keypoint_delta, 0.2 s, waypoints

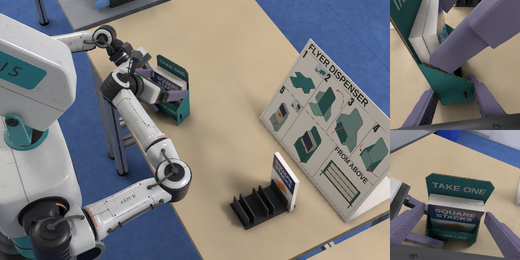R -103 1439 1237, 46 66 60, 79 0 -61, 120. L -124 1549 1260, 63 62 -47, -60 0 -80, 58. Base. Camera 1573, -1 80 60, 100 1 0

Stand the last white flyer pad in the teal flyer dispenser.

R497497496501499501500499500 L500504501502499503497500495 B500500500
